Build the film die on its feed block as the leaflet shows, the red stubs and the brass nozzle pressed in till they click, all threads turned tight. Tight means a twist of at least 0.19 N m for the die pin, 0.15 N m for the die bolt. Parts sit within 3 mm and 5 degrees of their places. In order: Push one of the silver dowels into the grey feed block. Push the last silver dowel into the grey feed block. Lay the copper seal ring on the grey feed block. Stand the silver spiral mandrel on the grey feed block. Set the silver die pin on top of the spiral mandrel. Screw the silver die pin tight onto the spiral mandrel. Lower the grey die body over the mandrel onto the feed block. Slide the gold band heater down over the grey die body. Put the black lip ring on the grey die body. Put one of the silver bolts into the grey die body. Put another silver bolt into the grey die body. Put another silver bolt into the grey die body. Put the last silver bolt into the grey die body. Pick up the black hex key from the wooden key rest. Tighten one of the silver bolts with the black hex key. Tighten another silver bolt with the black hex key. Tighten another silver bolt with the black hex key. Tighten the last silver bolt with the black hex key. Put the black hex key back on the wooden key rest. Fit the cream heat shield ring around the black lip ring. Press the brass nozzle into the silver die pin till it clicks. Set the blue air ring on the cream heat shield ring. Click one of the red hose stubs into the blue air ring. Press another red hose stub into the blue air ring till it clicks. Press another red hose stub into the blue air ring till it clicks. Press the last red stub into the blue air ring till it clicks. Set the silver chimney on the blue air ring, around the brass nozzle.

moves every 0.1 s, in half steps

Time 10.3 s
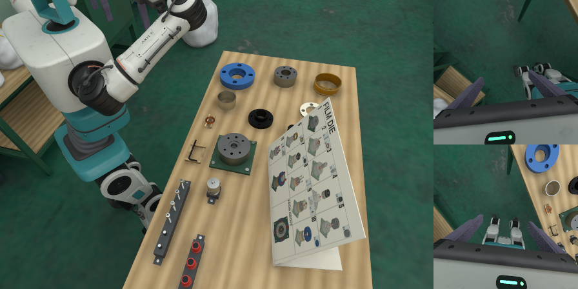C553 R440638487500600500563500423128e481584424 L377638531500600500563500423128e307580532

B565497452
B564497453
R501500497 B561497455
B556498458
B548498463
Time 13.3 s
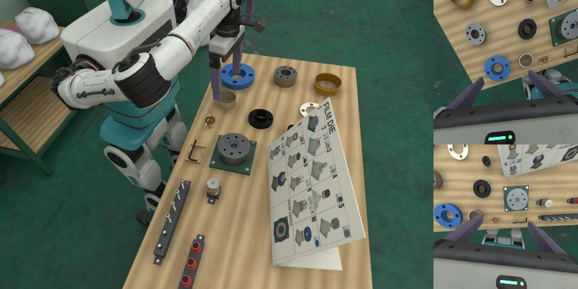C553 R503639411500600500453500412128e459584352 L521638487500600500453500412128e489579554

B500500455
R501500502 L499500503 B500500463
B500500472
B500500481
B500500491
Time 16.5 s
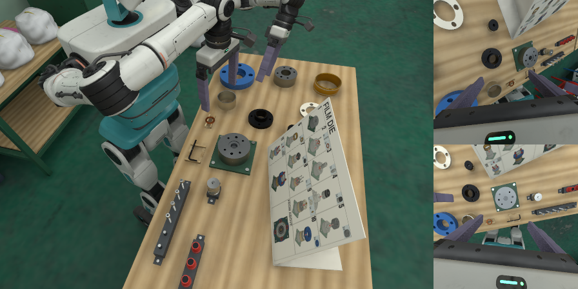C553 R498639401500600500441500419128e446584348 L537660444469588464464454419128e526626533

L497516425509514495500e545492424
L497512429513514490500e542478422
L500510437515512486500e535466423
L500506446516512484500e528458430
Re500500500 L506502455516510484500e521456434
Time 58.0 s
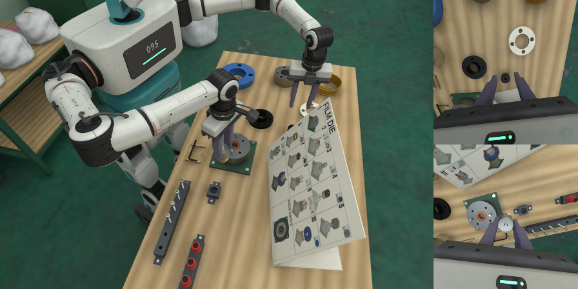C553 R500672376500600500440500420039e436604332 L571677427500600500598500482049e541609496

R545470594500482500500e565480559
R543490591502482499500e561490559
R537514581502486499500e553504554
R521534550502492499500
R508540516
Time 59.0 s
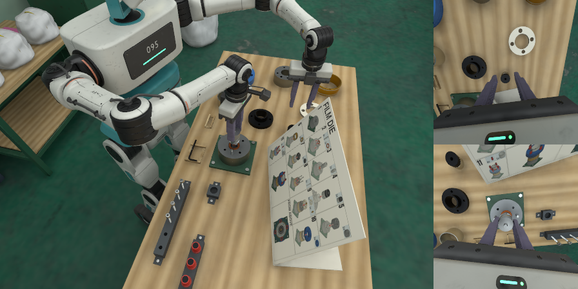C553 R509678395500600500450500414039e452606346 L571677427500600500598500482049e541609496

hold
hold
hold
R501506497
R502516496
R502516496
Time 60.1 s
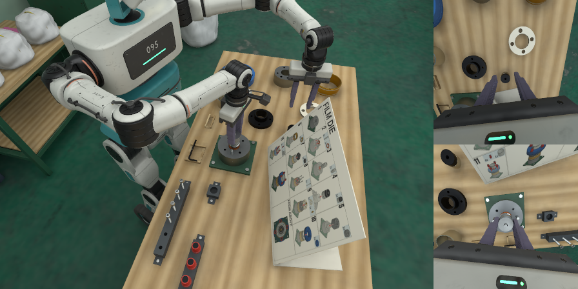C553 R509682395500600500450500414039e452607346 L571677427500600500598500482049e541609496

R496500498
R498500497
R501506497
R500512500
R500512500
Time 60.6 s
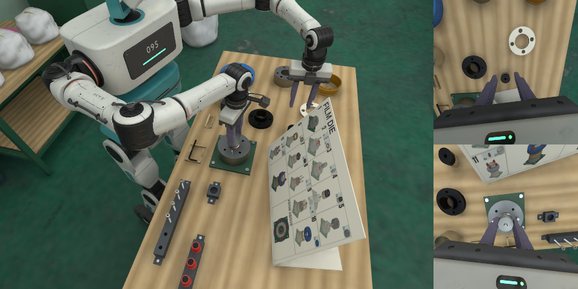C553 R509684395500600501450501414039e452609346 L571677427500600500598500482049e541609496

R500510500
hold
R500500500
hold
hold
R500502500500500500519
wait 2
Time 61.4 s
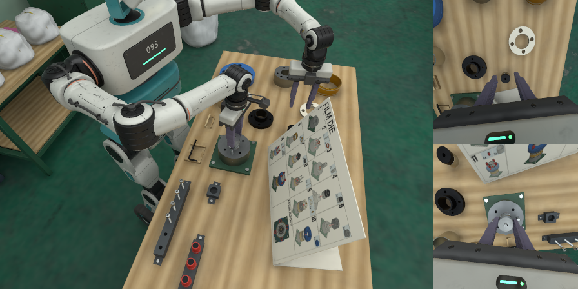C553 R509685395500600501450500414052e453609346 L571677427500600500598500482049e541609496

R500502500
hold
hold
R500488500 L499500498500494500517
R500466500 L499502494496484500500
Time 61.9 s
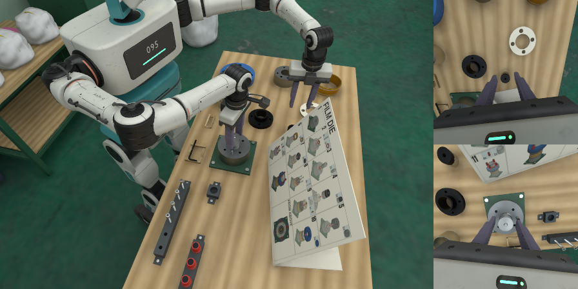C553 R509683395500600501450500414058e452609346 L571677427500600499599500485049e541609496

R501448497 L497506490494474501500
R499440494 L496508489493466500500
R495448473 L496506486491462501500
R492468440 L496506489490462499500
R488490414 L497506488492462498500
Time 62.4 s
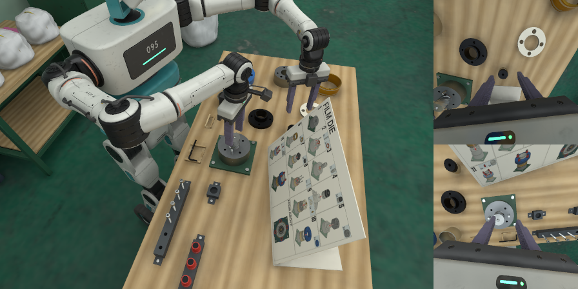C553 R508671386500600501450500414058e448603343 L570679424502600492598500518066e541610499

R484504400 L496506486492462498500
R484512395 L497508488492462498500
R484514395e450506460 L497508490492464498500
R486514394 L498508489492464498500
R486512394 L497506488492462495500
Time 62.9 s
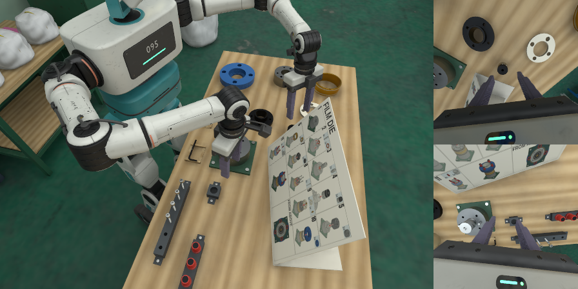C553 R504674357500600501450501414058e435605331 L569681421508599486586500551066e540611501

R484514395 L498506489492462495500
R486512394 L498506489492462495500
R486512403 L499508491494462494500
R488510418497500499500 L500508493494464494500
R492506444 L500512493494464494500
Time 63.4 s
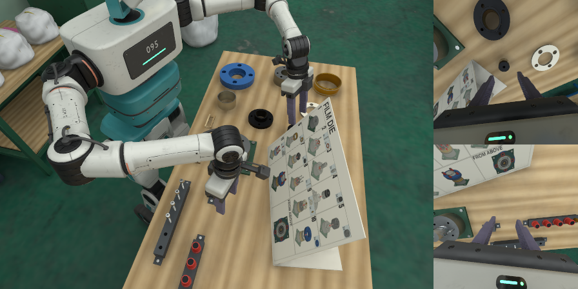C553 R500677332500600500450500414058e426609325 L569683418519597485563500578066e540612502

R496502477 L500516493496466493500
L498528492497476495500e501502490
L497546495
L499546498500498500500
L500524500
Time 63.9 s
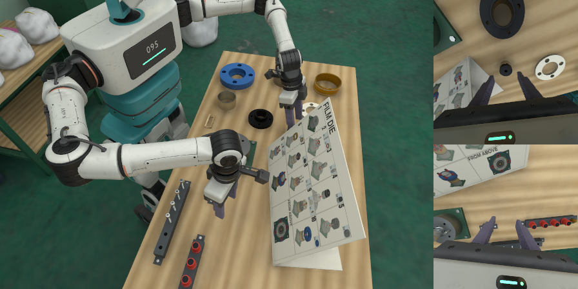C553 R500678330500600500450500414058e425609325 L568693417523596486551500586066e541614499

L500504500
R500500500
hold
hold
L498514504
L495526508
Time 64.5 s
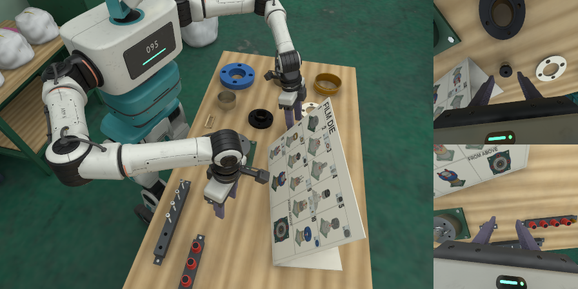C553 R500678330500600500450500414058e425609325 L568694417524596486551500586066e541615500

L495536508
L499534503
L500522500
L500508500
hold
L500500500500500500470
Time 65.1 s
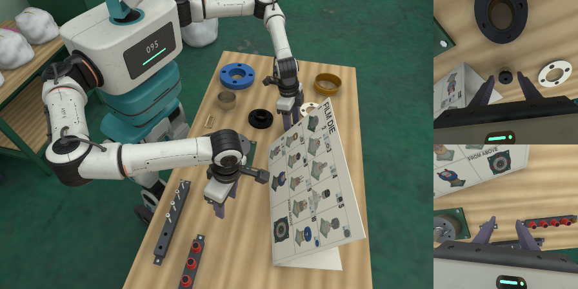C553 R500678330500600500450500414058e425609325 L568700418524596486551500586066e541618500

hold
hold
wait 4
L500500500500500500496
hold
hold
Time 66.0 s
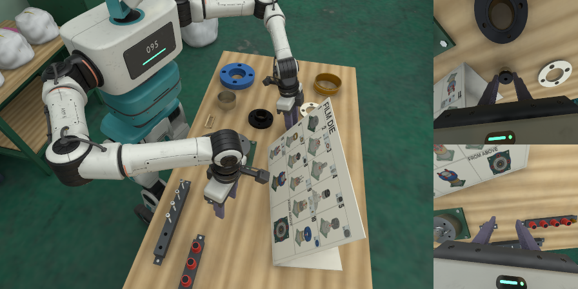C553 R500678330500600500450500414058e425609325 L568700418524596486551500586040e541618500

R500502512504508507503 L500476500
R499504522510518513500 L497452499
R497504530513524518500 L491430493499496498500
R495504535514526520500 L478422490500494500500
R497504537516528519500 L466412486500492500500e497454488
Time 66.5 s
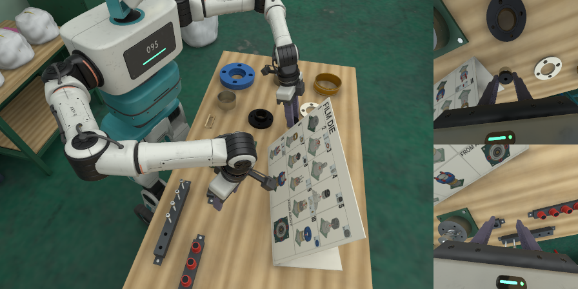C553 R500679338487599511434500425061e432611328 L564685417524596487548500588040e541613500

R498504536517528518500 L455410480500490500500
R498502536517528518500 L441418475500490500500
R499502538519528516500 L428432469500490500500
R499502538520526514500 L416456464500488500500
R501504537520526514500 L406476460500488500500
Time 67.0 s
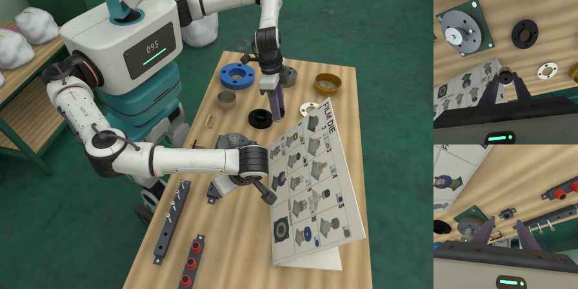C553 R499679348478592533417500444061e439615333 L545668409525596489539500592040e540602492

R502502538522528513500 L404488460500490500500
R502502538521528511500 L404494460500490500500
R503502536522528510500 L401492459498490501500
R503502536524528509500 L404486460498490501500e476476426
R503502536523528507500 L410480463501490502500e473476428
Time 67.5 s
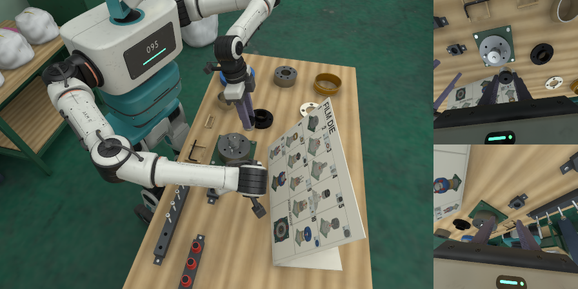C553 R500680358481580557405500468061e440621333 L519665398526596492530500595040e536597473

R505500536523526507500 L422484467501492502500e470478434
R506500538525526506500e478520487 L450512479e483496459
R508500537524528504500 L483536491498498501500e497514483
R508500537524528502500 L498532501e504518495
R507500535526528501500
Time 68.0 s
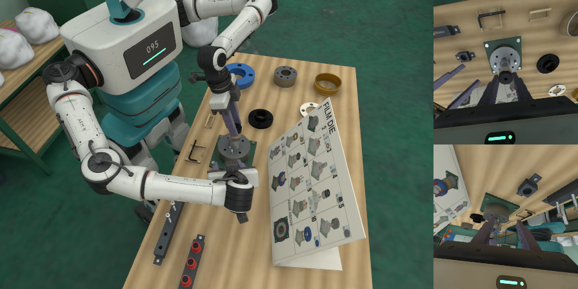C553 R502680367493566575400500491061e433627329 L511669394526596493527500596040e532597463

R506498534526528501500
R509498534525528499500
R511498533524528497500
R511500533524526497500
R510502536523524496500 L500498500
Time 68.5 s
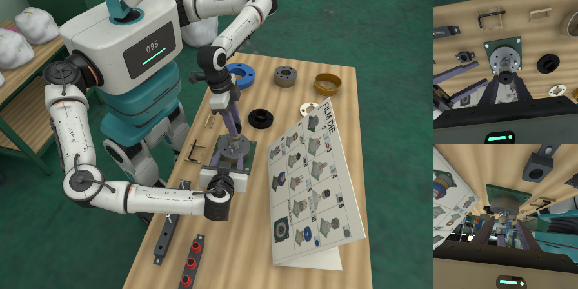C553 R505680377517545587402500519061e421636325 L511669394526596493527500596040e532598463

R512506539519520496500
R513512546510512497500
R513518548
R508514533
hold
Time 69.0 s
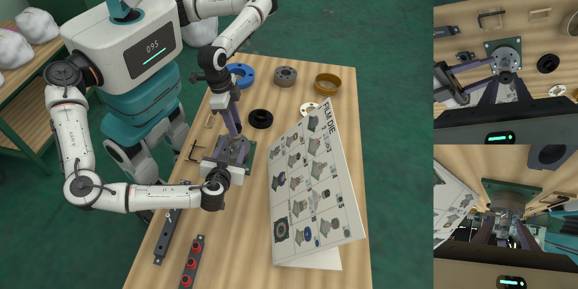C553 R508683387525539589404500526061e417642325 L511670394526596493527500596040e532598463

hold
hold
hold
R504508519
R509516539
R511520549
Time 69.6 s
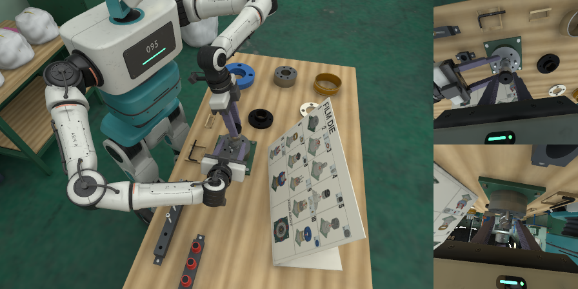C553 R509685391525539589404501526061e419643326 L511670394526596493527500596040e532598463

R511520545
R506512526
hold
hold
R499500498500500500460
R500500500500500500460
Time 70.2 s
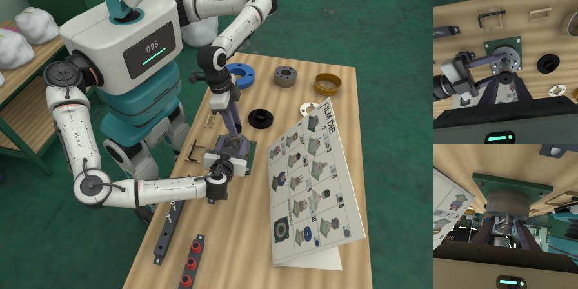C553 R510687397524539589404501526061e421645328 L511670394526596493527500596040e532598463

R500500500500500500460
hold
R500500500502500499460
R500500500502500499490
R500500500500500500490
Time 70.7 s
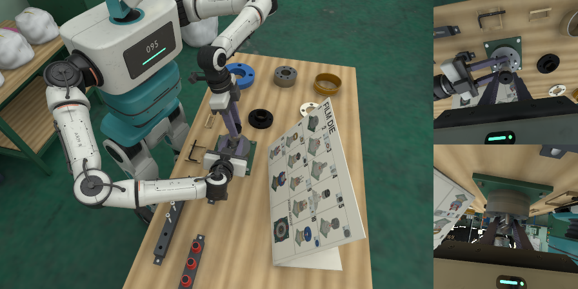C553 R510687397525539589404501526039e421645328 L511670394526596493527500596040e532598463

R500500500500500500490
hold
hold
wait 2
L497502502500500496500
L493508504499500494500
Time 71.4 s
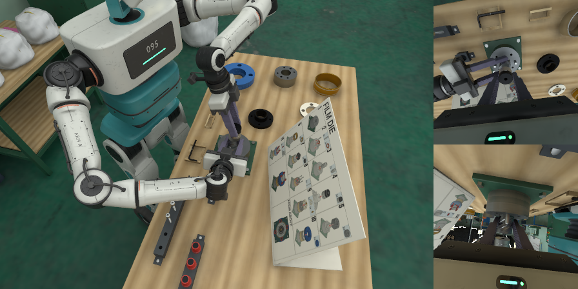C553 R510687397524539589404500526039e421645328 L510670394527596493527500596040e532597462

L495510503500500496500
L498512501
L500508500
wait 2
L498502501500500500511
hold
